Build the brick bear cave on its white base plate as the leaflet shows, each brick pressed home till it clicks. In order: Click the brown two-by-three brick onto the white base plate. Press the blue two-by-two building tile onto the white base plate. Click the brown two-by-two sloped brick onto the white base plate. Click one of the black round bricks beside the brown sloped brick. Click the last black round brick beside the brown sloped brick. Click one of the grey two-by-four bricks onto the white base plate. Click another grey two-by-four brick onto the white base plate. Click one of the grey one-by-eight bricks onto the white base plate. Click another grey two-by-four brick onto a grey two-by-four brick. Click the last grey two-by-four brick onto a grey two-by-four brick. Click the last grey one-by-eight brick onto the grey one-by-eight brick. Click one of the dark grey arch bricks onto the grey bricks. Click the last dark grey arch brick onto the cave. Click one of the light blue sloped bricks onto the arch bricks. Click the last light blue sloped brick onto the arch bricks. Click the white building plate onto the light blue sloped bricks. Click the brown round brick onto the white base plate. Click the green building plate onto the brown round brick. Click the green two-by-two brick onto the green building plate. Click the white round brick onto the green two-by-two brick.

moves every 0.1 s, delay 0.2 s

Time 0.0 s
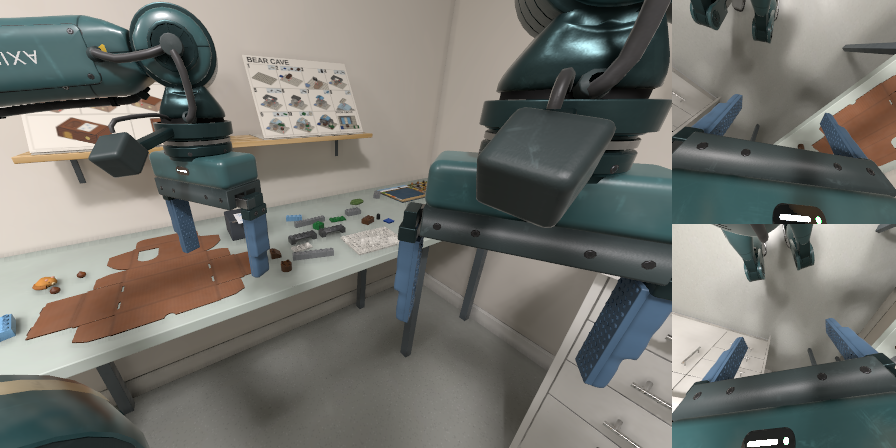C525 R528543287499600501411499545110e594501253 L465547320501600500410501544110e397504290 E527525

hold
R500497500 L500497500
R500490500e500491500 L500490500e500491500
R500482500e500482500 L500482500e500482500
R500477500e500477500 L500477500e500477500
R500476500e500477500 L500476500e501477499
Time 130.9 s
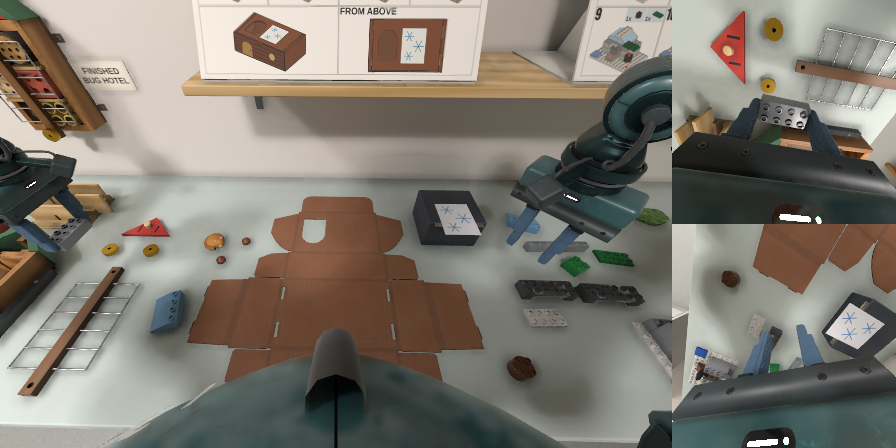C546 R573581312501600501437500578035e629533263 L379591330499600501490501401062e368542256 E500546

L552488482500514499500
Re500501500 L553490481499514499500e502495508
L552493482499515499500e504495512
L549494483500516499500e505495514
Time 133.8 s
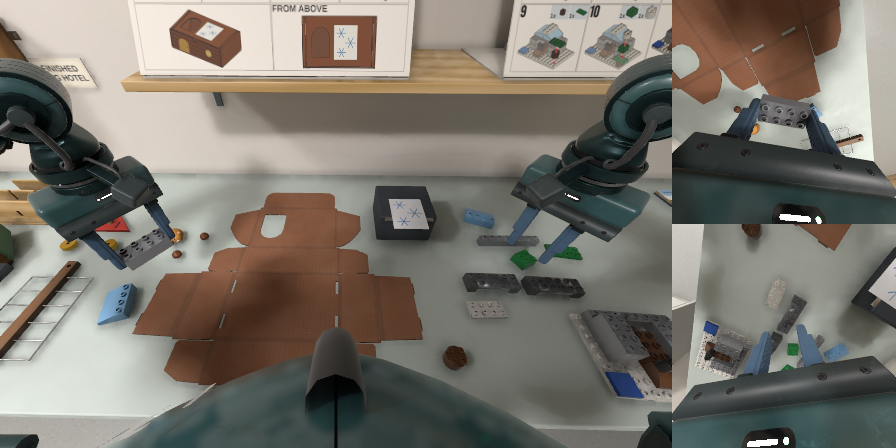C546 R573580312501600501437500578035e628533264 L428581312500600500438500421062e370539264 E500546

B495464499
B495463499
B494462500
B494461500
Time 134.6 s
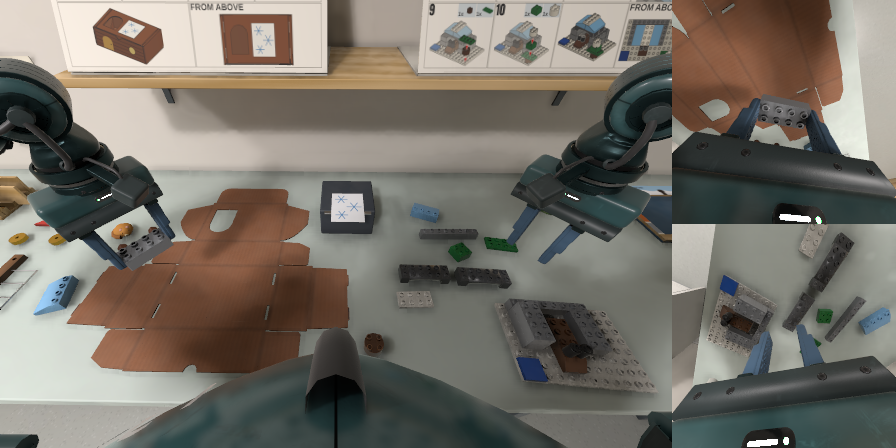C546 R573580312501600501437500578035e627533264 L428581312500600500438500421062e369539264 E500546

B494459499
B494459499
B494459499
B494460500
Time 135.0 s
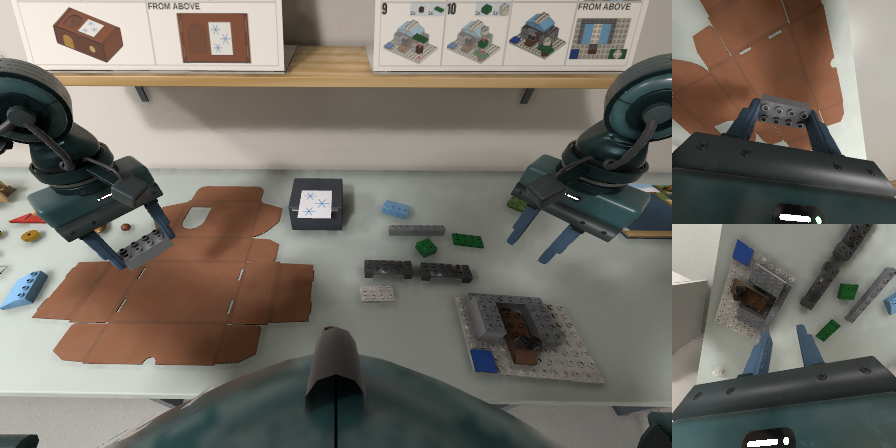C546 R573580312501600501437500578035e627533264 L428581312500600500438500421062e369539264 E500546

B494461500
B494462500
B494462499
B494463499
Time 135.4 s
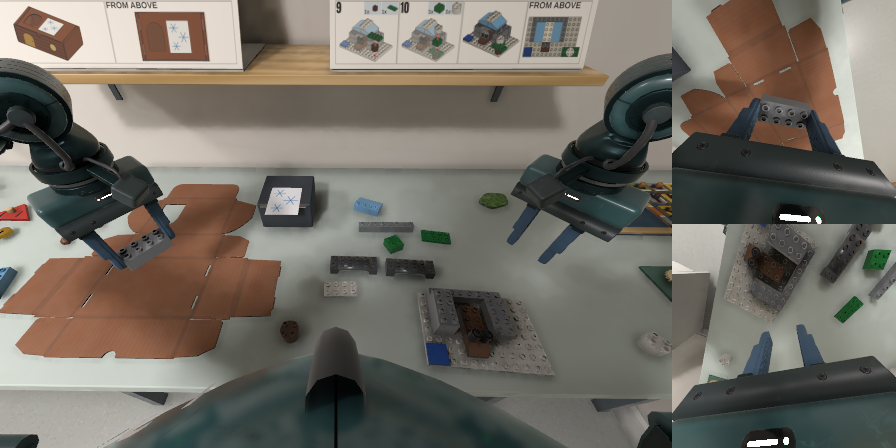C546 R573580312501600501437500578035e627533264 L428581312500600500438500421062e369539264 E500546

B495465499
B495466500
B495467500
B495469500
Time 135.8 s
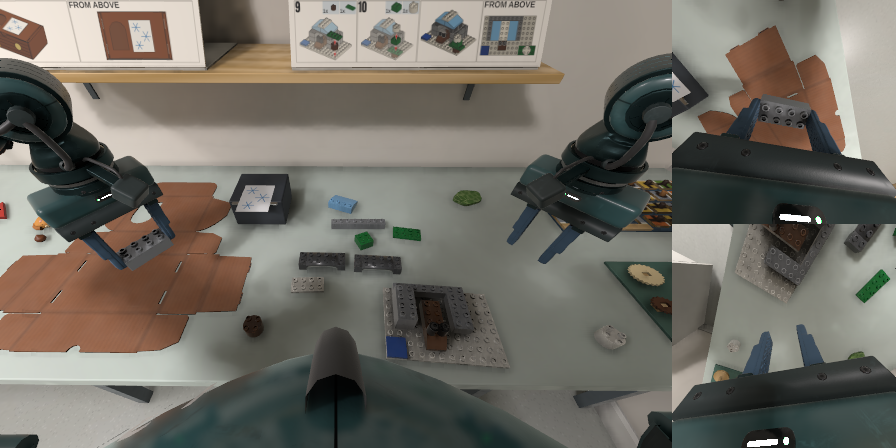C546 R573580313501600501437500578035e628533264 L428581312500600500438500421062e369539264 E500546

B495471499
B496473499
B496475500
B497477500
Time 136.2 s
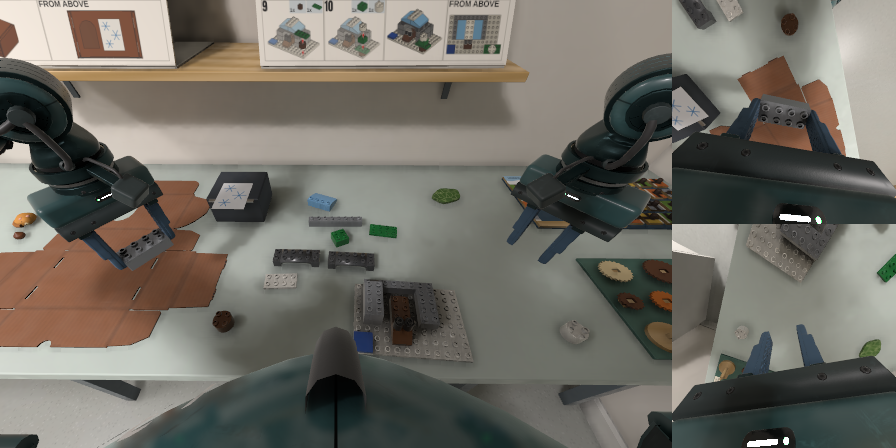C546 R573580312501600501437500578035e628533264 L428581312500600500438500421062e370539264 E500546

B497478500
B497481500
B497483500
B498486499
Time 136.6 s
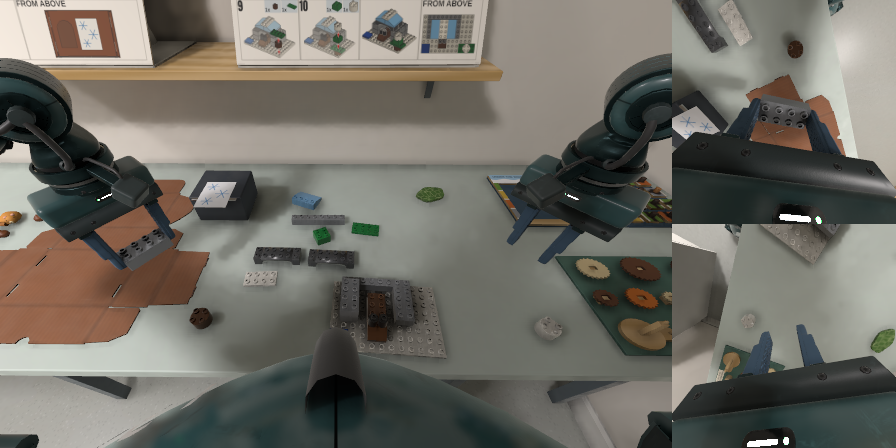C546 R573580312501600501437500578035e628533264 L428581312500600500438500421062e370539264 E500546

B498488499
B498491500
B499493500
B500496500
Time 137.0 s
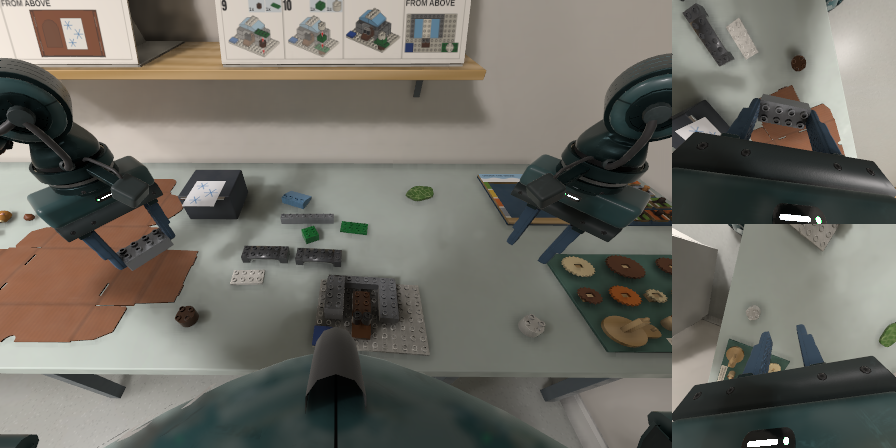C546 R573580312501600501437500578035e629533263 L428581312500600500438500421062e371539264 E500546

hold
hold
hold
hold
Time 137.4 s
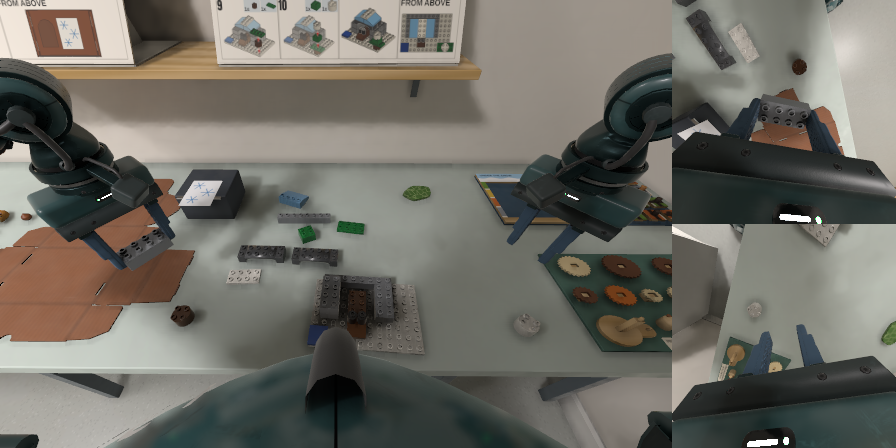C546 R573580312501600501437500578035e629533263 L428581312500600500438500421062e371539264 E500546

hold
L507500500500498500500
L517500499500495500500
L532501498500492500500
L545501497500490500500
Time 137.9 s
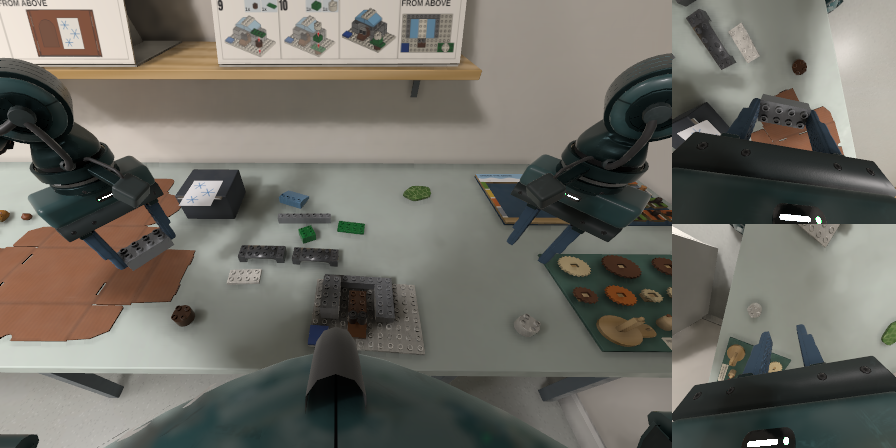C546 R573580312501600501437500578035e630533263 L429581312500600500439500421062e372539265 E500546

L554502497500489499500
L559503497500489499500e533493545
L560504497500490499500
L560505497500491499500
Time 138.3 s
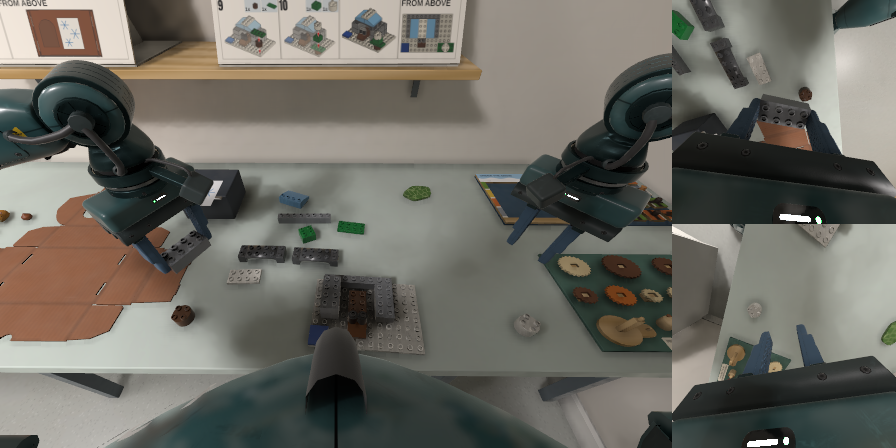C546 R573580312501600501437500578035e629533263 L446581311499600500451500413062e379538279 E500546

L560506497500491499500
L560507496500491499500
L560509496500491499500
L559511497500492499500
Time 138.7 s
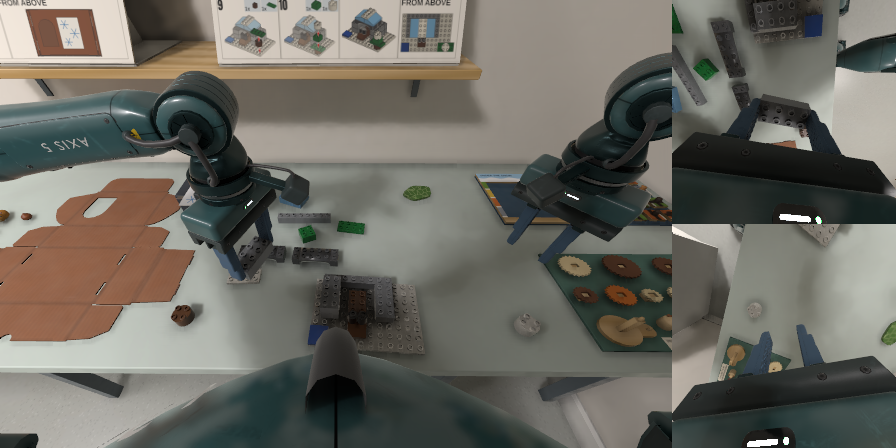C546 R573580312501600501437500578035e629533263 L472583310499600500463500407062e398536298 E500546

L558513497500491500500e555500520
L557515496500490500500e556502516
L555519497500490499500
L550524498500490499500
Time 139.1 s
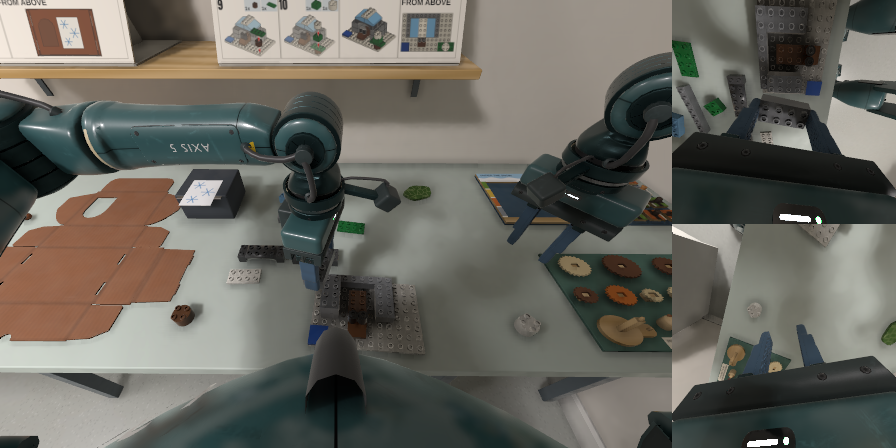C546 R573580312501600501437500578035e629533263 L497587309499600500476500403062e422536309 E500546

L538528498500491499500
L526526499501494499500
L513521500
L505515500500499500500
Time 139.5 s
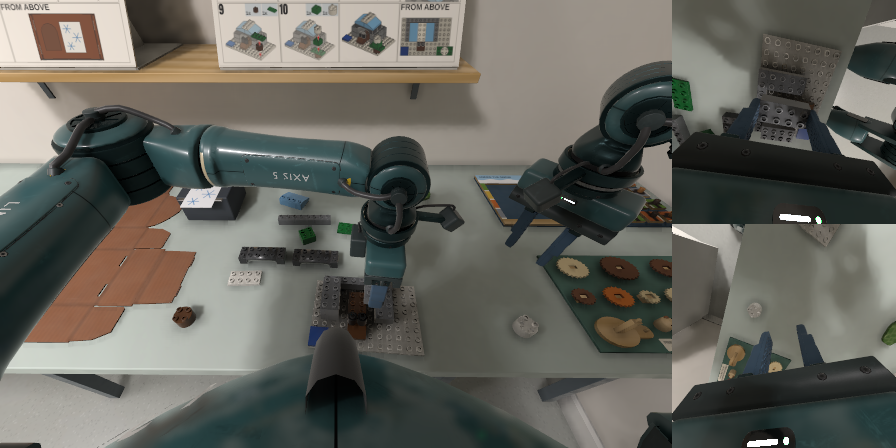C546 R573582312501600501437500578035e629534263 L518599307499600499490499401062e443543312 E500546

hold
L500502501
hold
hold
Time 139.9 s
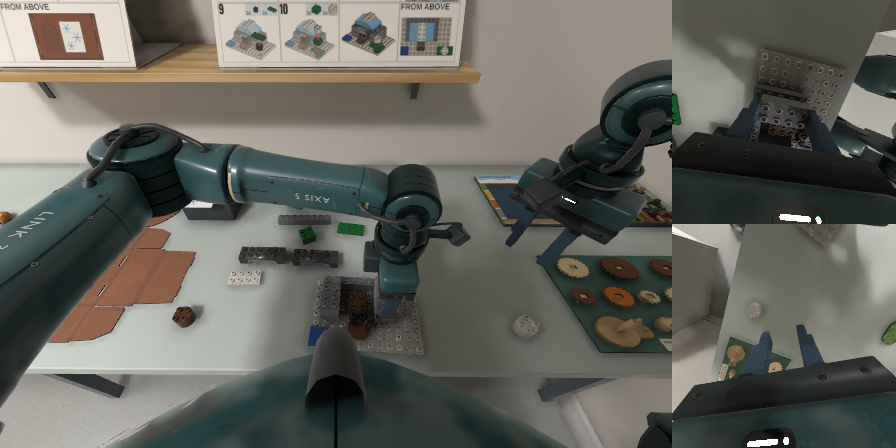C546 R573582312501600501437500578035e630534263 L522605307500600500493500400062e447546312 E500546

hold
hold
hold
L499500500
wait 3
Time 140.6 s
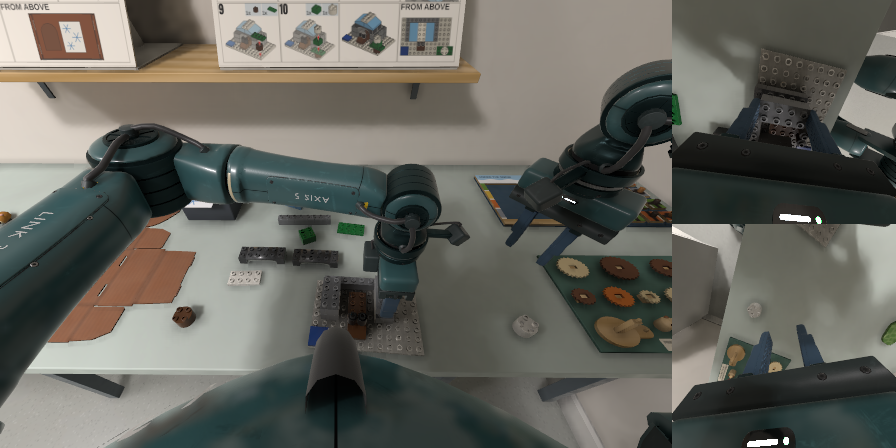C546 R573582312501600501437500578035e630534263 L521605307500600500493500400062e447546312 E500546

L501501499
L501503498500500501500
L501505498
L501506499
L500505500
L500503500
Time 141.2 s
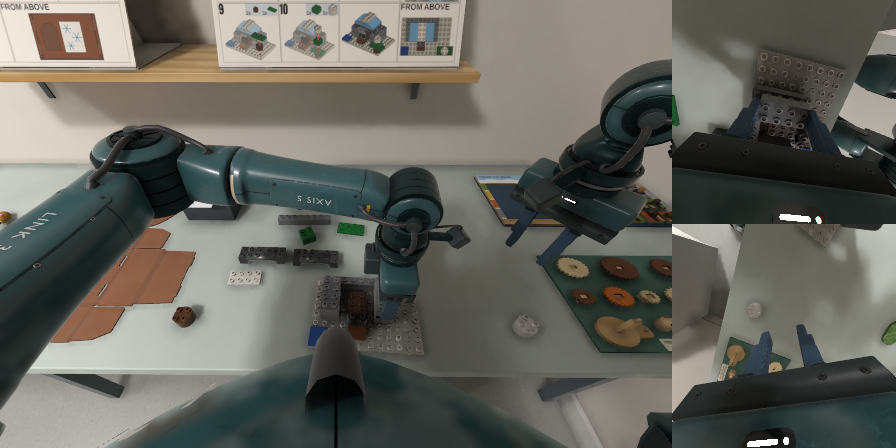C546 R573582312501600501437500578035e629534263 L522607307499600500493500400062e447547312 E500546

hold
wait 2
L500502500501500500500
hold
hold
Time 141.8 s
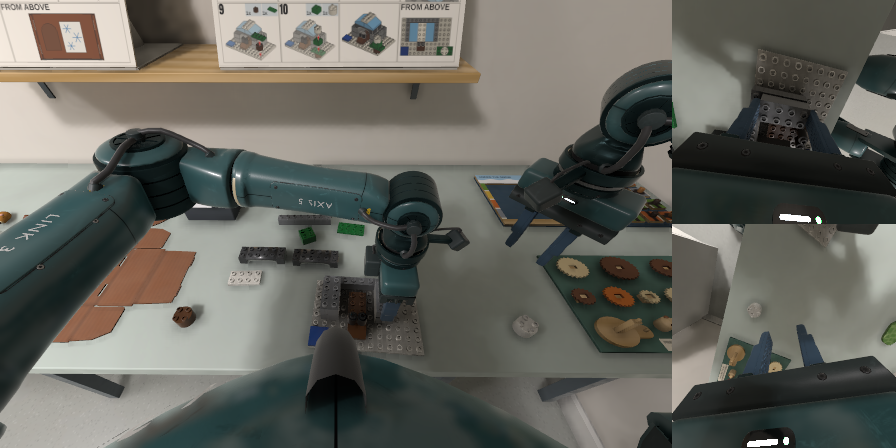C546 R573582313501600501437500578035e630534263 L522608307499600500493499400062e448547312 E500546

L500501500
hold
L501501500
L501501501
L501501501
hold
L501502500
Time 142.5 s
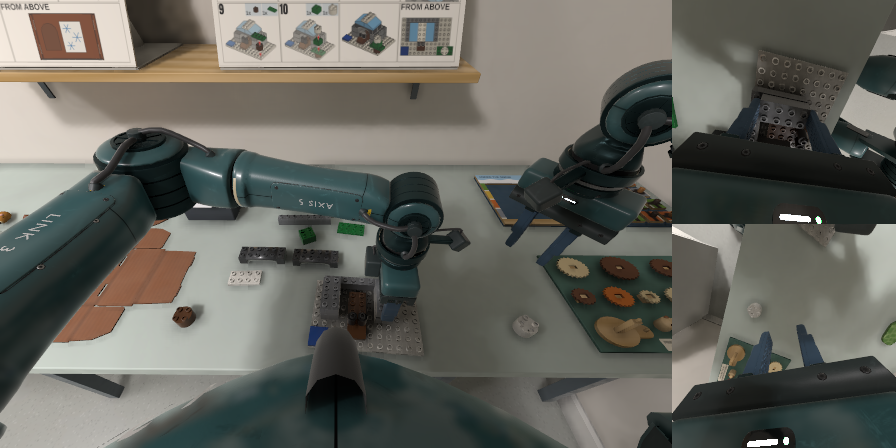C546 R573582312501600501437500578035e630534263 L522608307499600500493500400062e448547312 E500546

L501504500
L500508500
L500511500
L500513500
L500514500
hold
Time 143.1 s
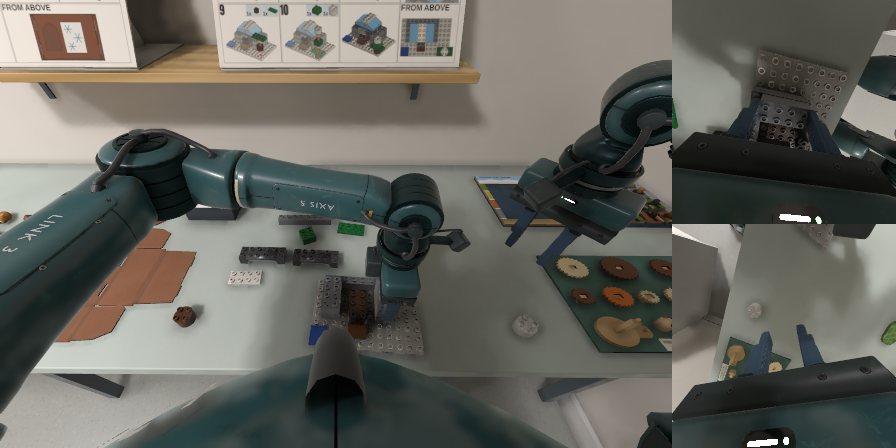C546 R573582313501600501437500578035e630534264 L522608307499600501493501400062e448548312 E500546

hold
hold
L500509500
L500505500500500500510
L500504500500500499508
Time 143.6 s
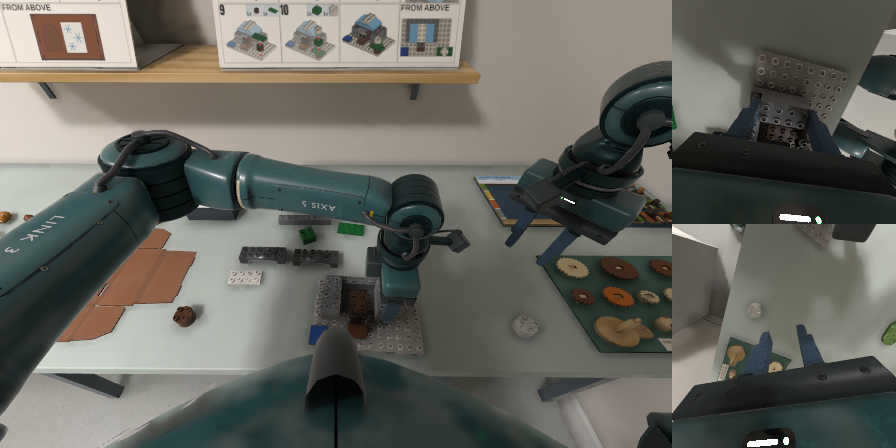C546 R573582313501600501437500578035e630534264 L522609307498600500493500400062e449548312 E500546

hold
hold
L500499500
L500492500
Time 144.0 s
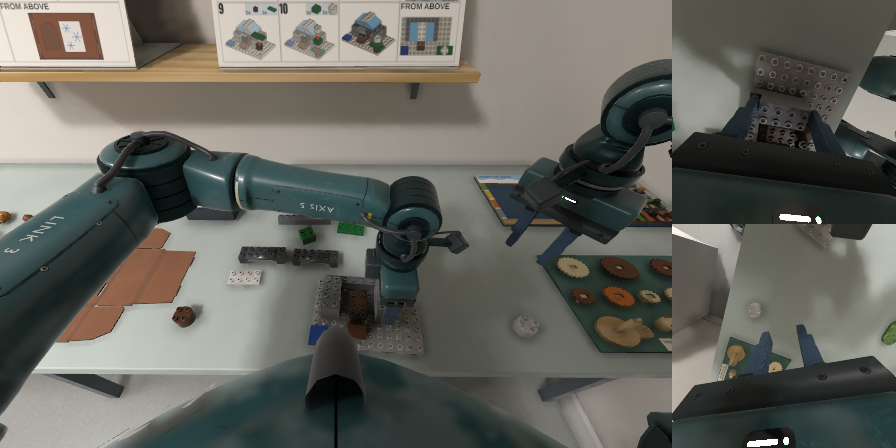C546 R573581313501600501437500578035e630534263 L522609307499600500493500400070e448548312 E500546

L498482502
L492475513500499496500
L484474525500498491460
L473483538500498488460
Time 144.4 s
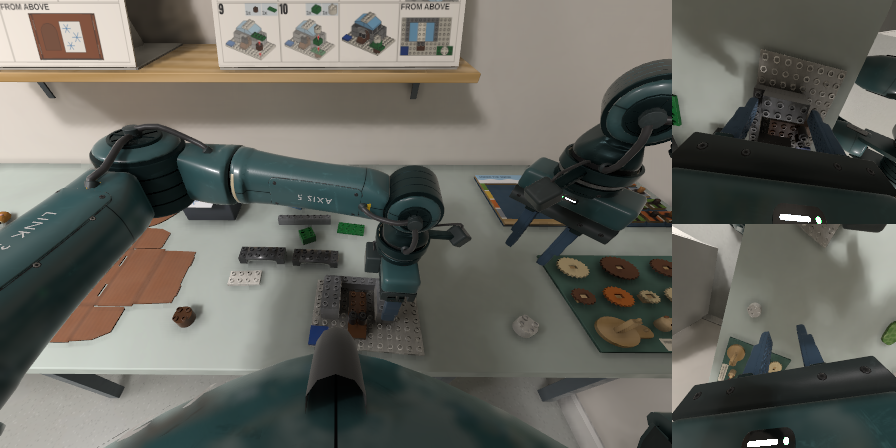C546 R573581313501600501437500578035e629534263 L522604308500600500493500400070e447546312 E500546

L466494546500498487463
L463502550500498488500
L463505551500498488500
L463507550500498489500
